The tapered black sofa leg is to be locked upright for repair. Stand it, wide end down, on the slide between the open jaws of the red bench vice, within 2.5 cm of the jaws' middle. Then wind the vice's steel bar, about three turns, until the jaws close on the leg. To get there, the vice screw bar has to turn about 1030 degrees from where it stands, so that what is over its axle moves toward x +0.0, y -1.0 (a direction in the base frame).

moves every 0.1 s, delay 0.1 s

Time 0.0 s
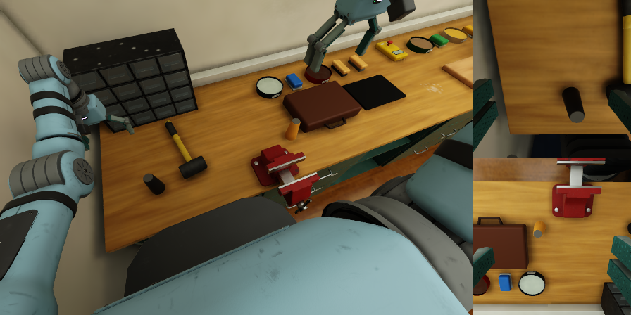C560 R552568351500600500407500463120e571496296 L398624336500600500593500537120e420578281

hold
L503502498503502501500
L509506494506504502500
L514510489510507502500
L516513485513509503500
L517513482514510503500
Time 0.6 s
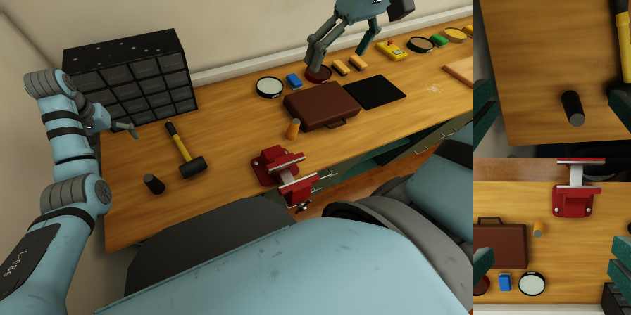C560 R552569351500600500407500463120e571496296 L402627333497599512595499530120e423590276

L516512480513510503500
L515512479513510503500
L514512479514510503500
L512511478514510503500
L512510476513510503500
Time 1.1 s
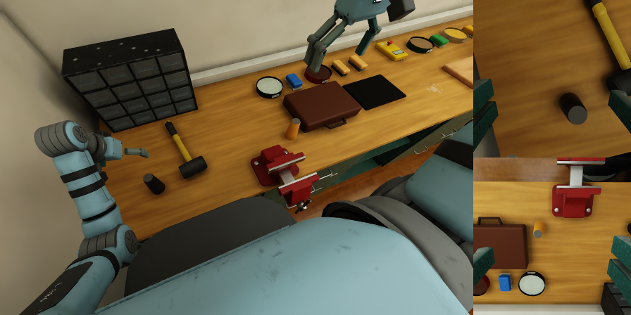C560 R552568351500600500407500463120e571496296 L410632322495592539599500512120e430612257

L512510474514511503500
L513510473514511503500
L513510471514511503500
L513510470514510503500
L512508473513509502500
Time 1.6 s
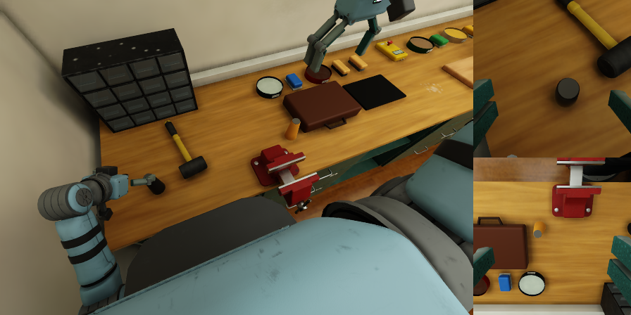C560 R552568351500600500407500463120e571496296 L416637308498579561600507494120e433624228

L510506477510508501500
L507504485506505501500
L503502494503502500500
hold
hold
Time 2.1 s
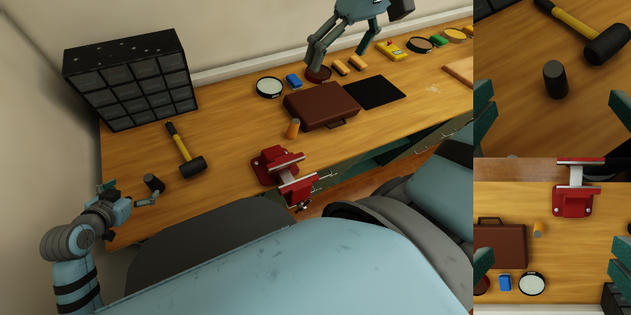C560 R552568351500600500407500463120e571496296 L420640300502570571598511486120e431623206

L500501501500500500489
L501506506
L501512513500500500475
L502516518
L502518520500500500477
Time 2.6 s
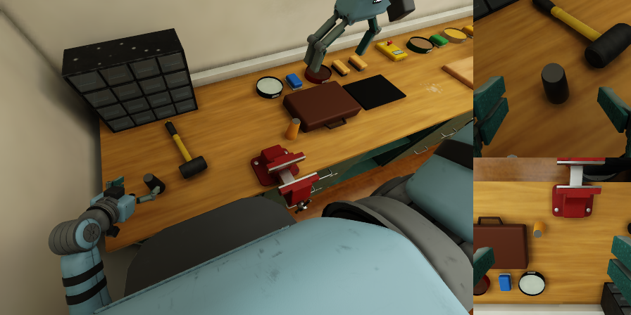C560 R552568351500600500407500463120e571496296 L420643304503570571598510486095e434624209

L502519521
L502518520500500500486
L502514516
L501510510
L501505505
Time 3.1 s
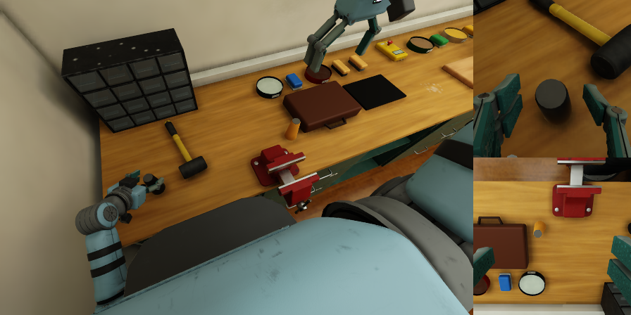C560 R552568351500600500407500463120e571496296 L421652314503570571598510486072e440625218

hold
hold
L499500500500500501460
L499500500500500500460
L500500500500500500460
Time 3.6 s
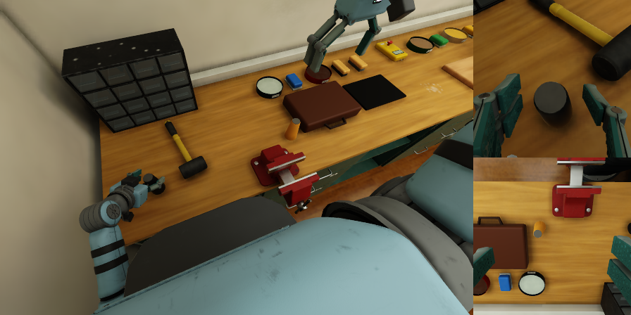C560 R552568351500600500407500463120e571496296 L421653315503570571598511486067e441625219

L500500500500500500460
L500499499500500500460
L500499499500500500490
L500498500500500500490
L500492500500500500490
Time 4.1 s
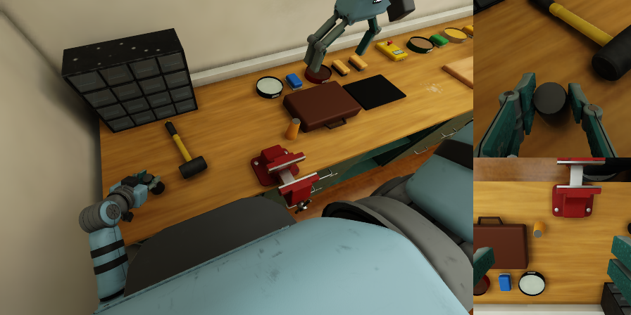C560 R552568351500600500407500463120e571496296 L421653315503570571598510486037e441625219

L500485500
L500480500
L500479500
L500486500
hold
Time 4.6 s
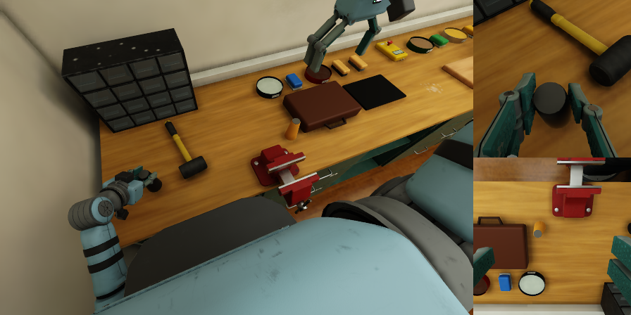C560 R552568351500600500407500463120e571496296 L421645315503570571598511486037e440625221

hold
hold
L501496507500504500500
L502493516500509500500
L503489525500513500500
L504487531500517500500
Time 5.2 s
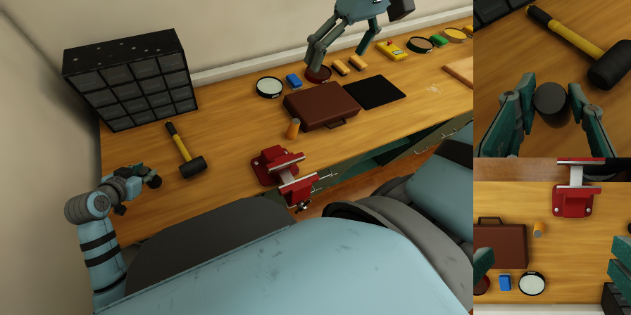C560 R552568351500600500407500463120e571496296 L422643318507570571597510480037e437625225

L505486534500518500500
L505485535501519500500
L507485534501519500500
L511485534501519500500
L520486535501519501500
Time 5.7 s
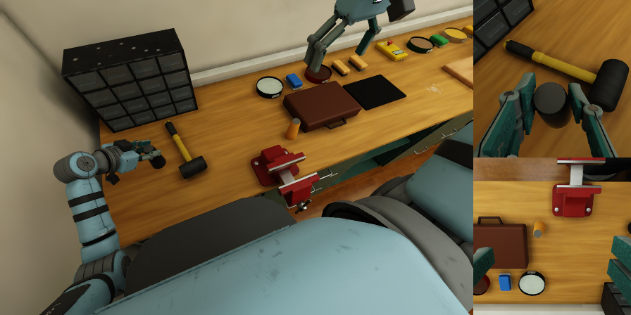C560 R552568351500600500407500463120e571496296 L424637336530570564585510449037e428617247

L528488535501518501500
L539494530500513500500
L548501524500510500500
L551510518501508501500
L550517516501507500500
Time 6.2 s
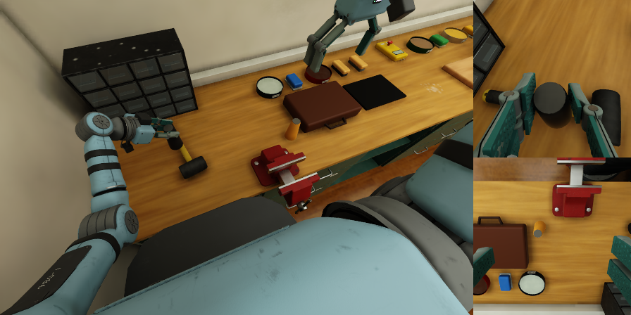C560 R552568351500600500407500463120e571496296 L441633353547571553567510427037e434605266

L548524514501506500500
L543527512500506500500
L535529509500505500500
L524527506500503500500
L513523503
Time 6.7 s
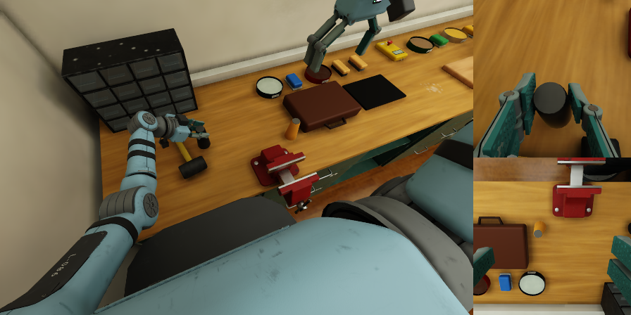C560 R552568351500600500407500463120e571496296 L464646360554570547558510419037e443598274

L504516500
L500508499
L500503499500500501522
hold
L500501500500500500500
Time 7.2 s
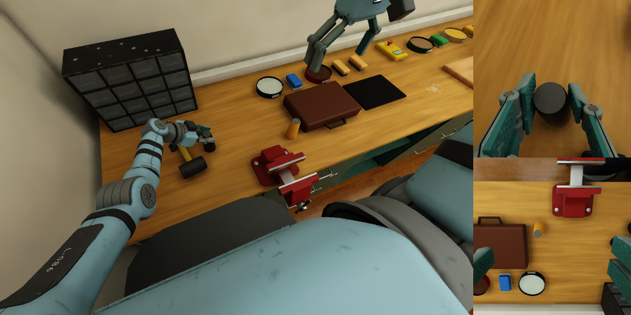C560 R552568351500600500407500463120e571496296 L468653361554570547557510419038e443594277

hold
L499498499
L494491495
L489483490
L482477485
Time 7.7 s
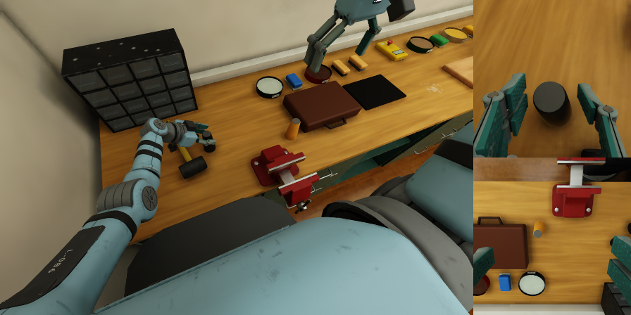C560 R552569351500600500407500463120e571496296 L467652360554570547557510419060e444597275

L476474481500501500514
L469476480
L462480481500501499526
L457484482
L456486483499500499521
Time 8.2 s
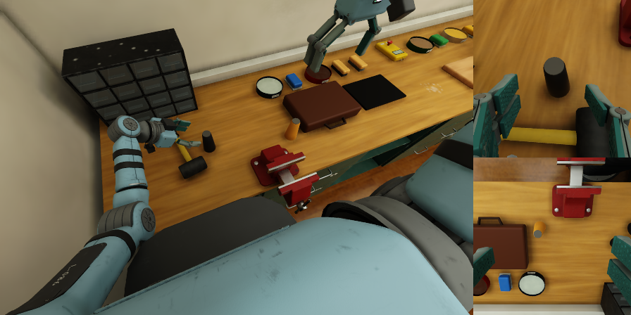C560 R552568351500600500407500463120e571496296 L452639351553570547557511419082e439606267

L454486482
L455486482500501500519
L457487482500501500500
L462488484500500500511
L472491489
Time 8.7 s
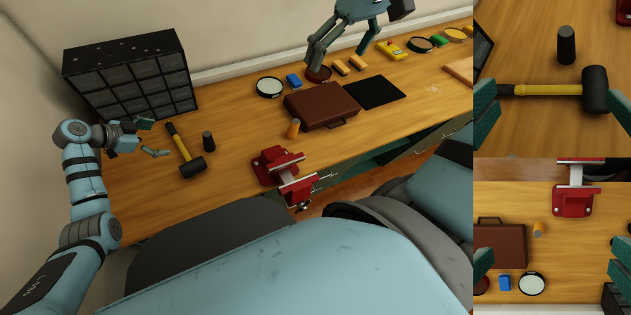C560 R552568351500600500407500463120e571496296 L429632342553570547557511419115e422606261

L481494493
L490497497
hold
hold
hold
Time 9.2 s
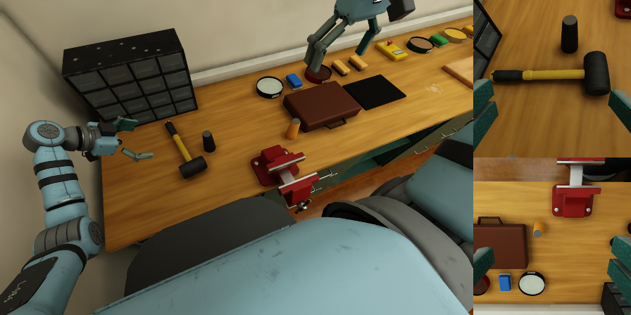C560 R552568351500600500407500463120e571496296 L420629338553570547557511419120e415604259

hold
R501500499500501500500
R504503500500503501500
R508508501500507503500
R513513501500511505500
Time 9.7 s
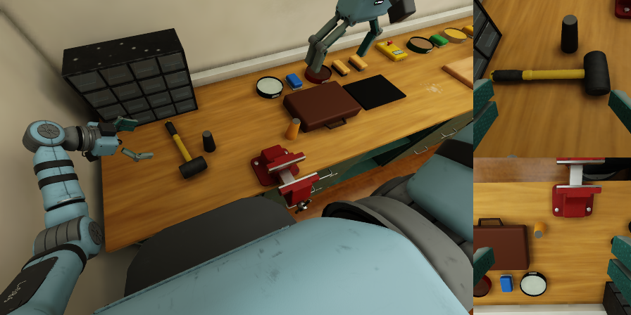C560 R554569352499600500406499466120e573497296 L421629338553570547557511419120e415604259

R517517501500514506500
R518522500500517507500
R518528499499521508500
R516534499498523509500
R512540499497526511500
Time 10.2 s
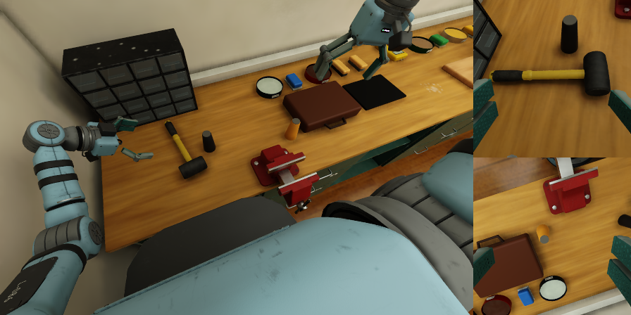C560 R562581352485599502401485496120e588508296 L420629338553570547557511419120e415604259

R507544498497527513500
R500548497496528514500
R491551496494530516500
R482551496492529517500
R472548497492529518500e509572491
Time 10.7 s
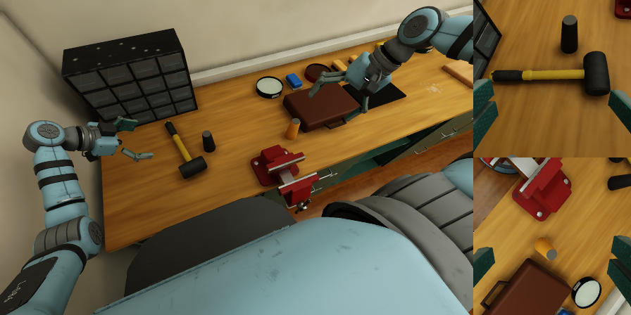C560 R562606351460592507420462547120e607539292 L420629338553570547557511419120e415604259

R462546497490529519500e501581487
R454539499490528520500
R447535499489526521500
R444525499488524521500
R441518499488523521500
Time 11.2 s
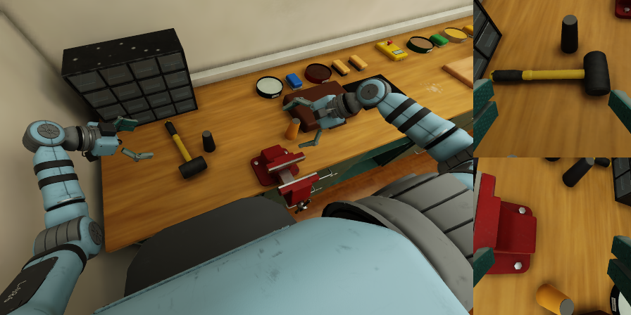C560 R540628350435574517471455585120e605579287 L420629338553570547557511419120e415605259

R442510500488521521500
R445504499488518520500
R449499499488516519500
R455495500489514517500
R461493500491511514500
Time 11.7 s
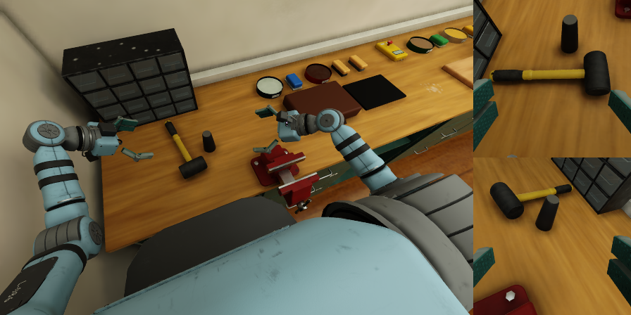C560 R511632350420553527516475595120e586607281 L420629338553570547557511419120e415604259

R469493499493508512500
R477493499494506509500
R486495500496504506500
R493498500
hold
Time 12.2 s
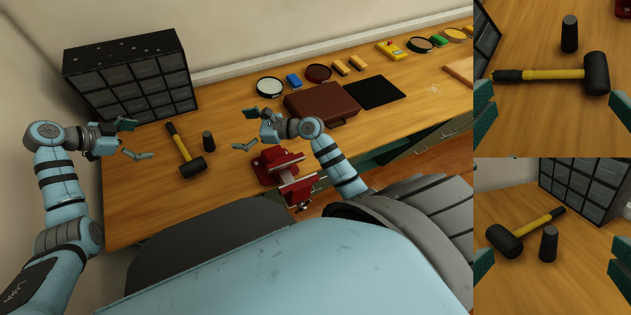C560 R498629350415543532531489595120e574616278 L421629338553570547557511419120e415604259

hold
hold
R492509503
R482519506
R474527510
R470532512
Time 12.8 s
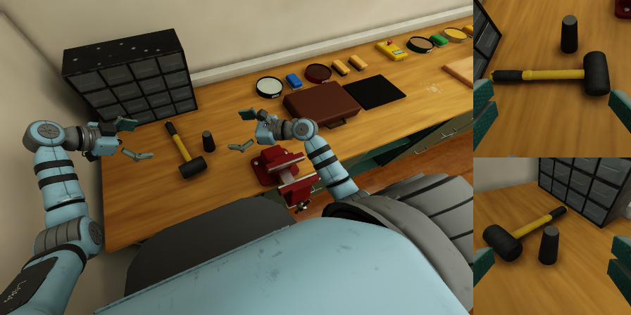C560 R494633351415542532531489595120e567618278 L420629338553570547557511419120e415604259

R474528509
R483518505500501500500
R492509503
hold
hold
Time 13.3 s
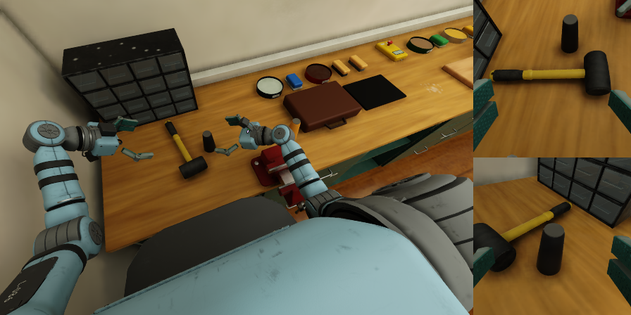C560 R483645355415541532531490595120e552621280 L421629338553570547557511419120e415604259

hold
R492504503500500500489
R484509506500500500473
R479511509
R477512509500500499467
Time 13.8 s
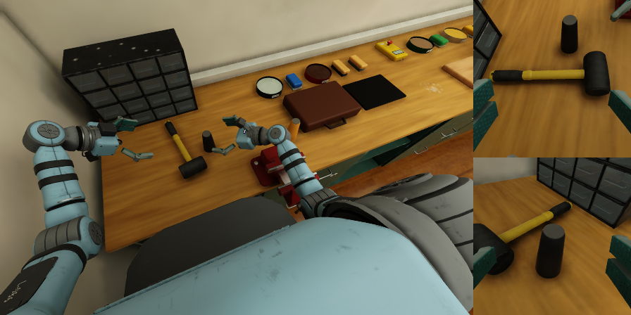C560 R479647356415541532531490595112e548621281 L420629338553570547557511419120e415604259

R477512510
R478511510500501500494
R482509507
R487506504
R494503502500500499500
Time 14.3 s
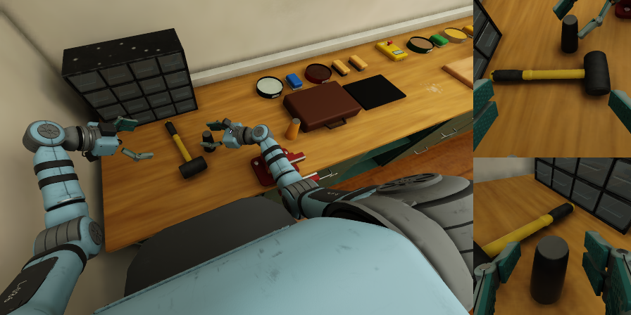C560 R468653361415541532531490595072e537619287 L420629338553570547557511419120e415604259

hold
hold
R500500500500500500460
R500500500500500500460
R500500500500500500460
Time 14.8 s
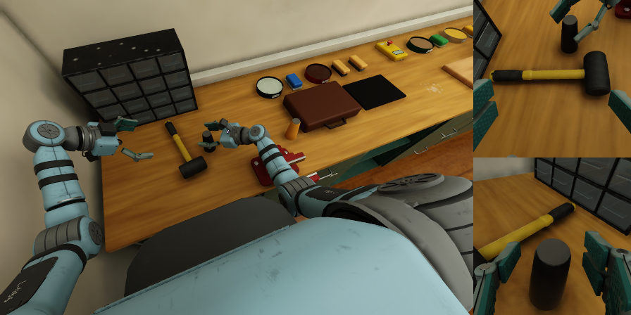C560 R466654362415542532531490595069e535618288 L420629338553570547557511419120e415604259

R500500500500500500460
R500500500500500500462
hold
R500499500
R500492500
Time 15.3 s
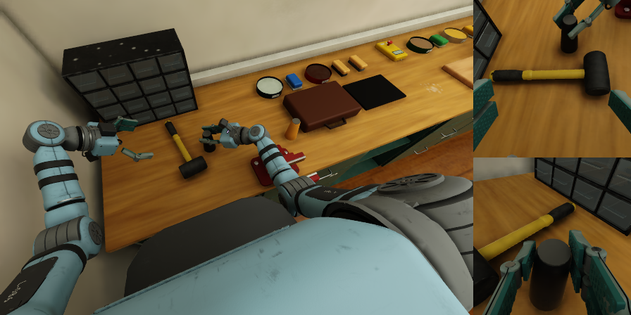C560 R466654362415542532531490595037e535618288 L420629338553570547557511419120e415604259

R500484500
R501480500
R500479500
R500486499
hold
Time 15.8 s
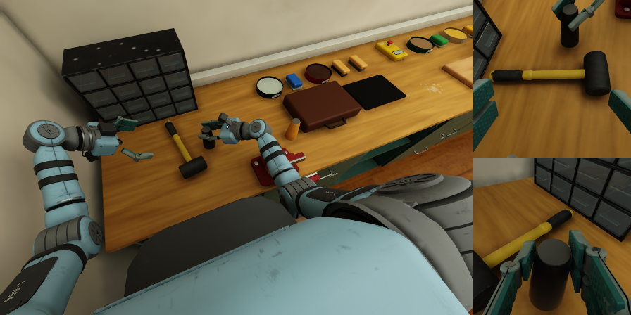C560 R466646362415542532531490595037e536619287 L420629338553570547557511419120e415604259

hold
hold
R509496489500497500500
R520493476500494500500
R529491465500491500500
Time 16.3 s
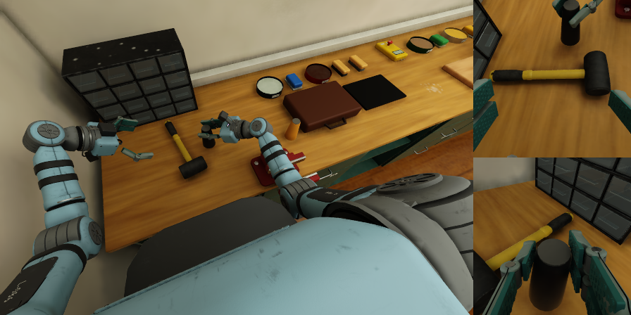C560 R468644360415542531530490595037e538619286 L421629338553570547557511419120e415604259

R533491460500489501500
R535491457500487501500 L501499499500500500500
R535492458500486501500
R535493457500486501500
R536493457500487501500
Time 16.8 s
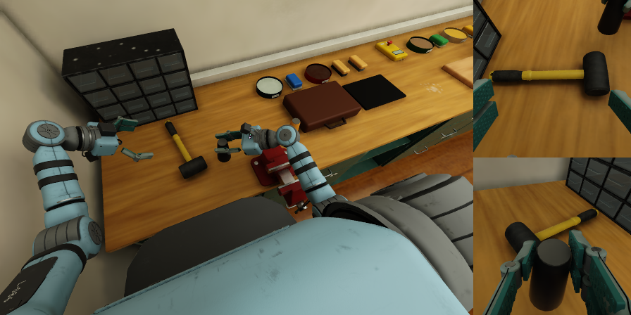C560 R485640340411543516512489599037e559621276 L420629338554570547557511419120e415604259

R536494456499487501500
R536495457499488500500
R537496457499489500500
R535497459499489501500
R530498466499491501500
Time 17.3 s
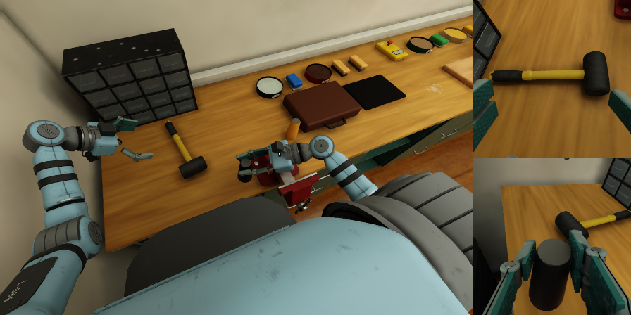C560 R504637318410543498492489599037e587611267 L420629338554570547557511419120e415604259

R522498475500494501500
R512499485
hold
R500500499499499500500
hold
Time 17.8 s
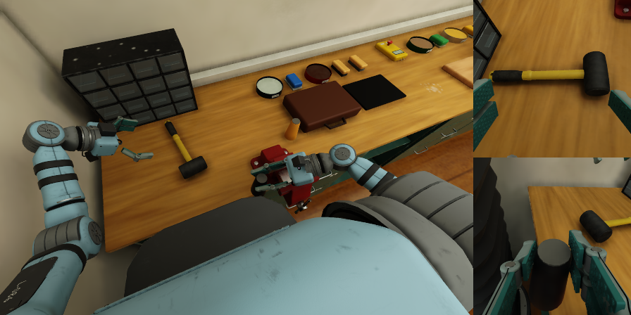C560 R514636306410542489484489598037e600599264 L420629338554570547557511419120e415604259

hold
R511500505
R522500509
R528501512 L500500500
R530501512
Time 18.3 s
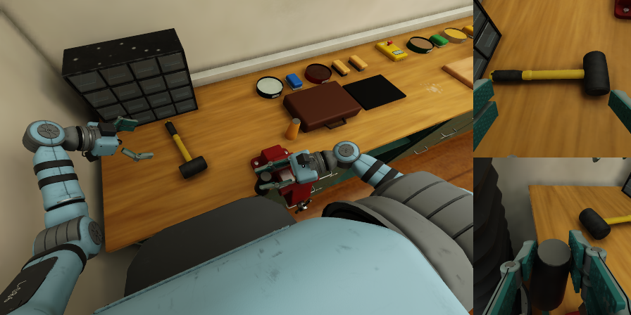C560 R519636308410542489483490598037e602595267 L421629338554570547557511419120e415604259

R531501512
R531501512
R530500512
R528501511
R523503509
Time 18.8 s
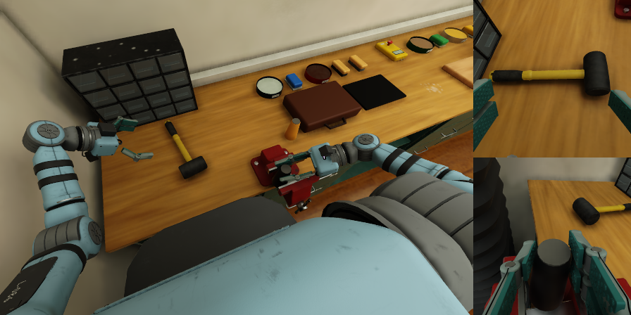C560 R535636315410542489483490598037e608585272 L420629338554570547557511419120e415604259

R515505506
R507504503
hold
hold
hold
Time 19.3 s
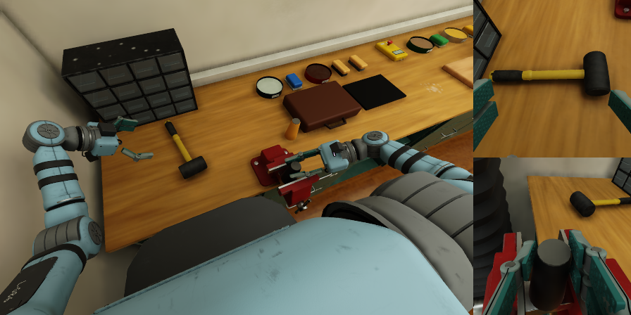C560 R542638318410542489483490598037e607585273 L420629338553570547557511419120e415604259

hold
R500500500500500500522
hold
hold
hold
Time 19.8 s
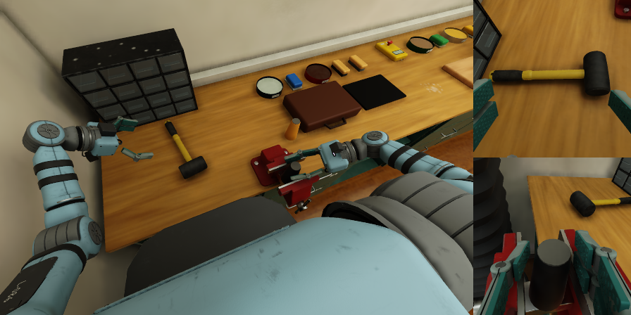C560 R542638318410542489483490598059e607585273 L420629338553570547557511419120e415604259

R502499500
R511495501
R522490502
R530486503
R532485506501500499500
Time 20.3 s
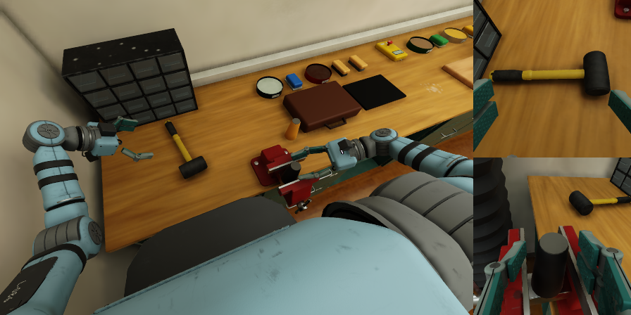C560 R548635319410542489483490598060e609580275 L420629338554570547557511419120e415604259

R524490520503504495500
R512498534504508491500
R509502540505510489500
R509506540505511487500
R511510537505513487500
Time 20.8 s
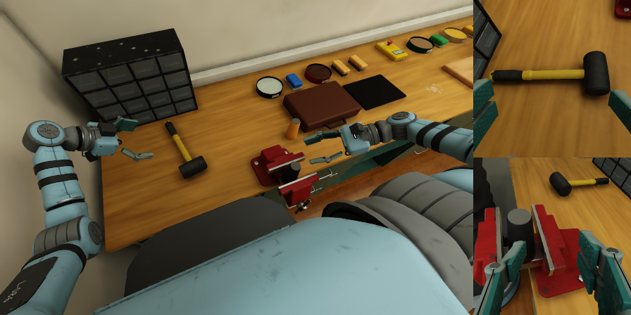C560 R558633333416554501492486599060e611569281 L420629338553570547557511419120e415604259

R513513533505514487492
R514516528504514487500
R515519525505514486485
R514522520506514487500
R513525516506515488491
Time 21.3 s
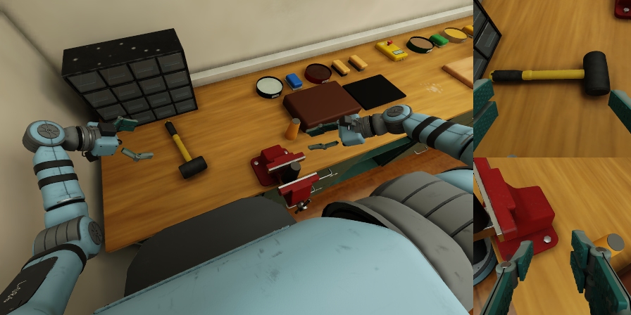C560 R565641348434571524511478597042e610570282 L420629338553570547557511419120e415604259

R512528511507515489500
R510528505509514490491
R506528496512514493500
R502526487514513495491
R502520475514511499500
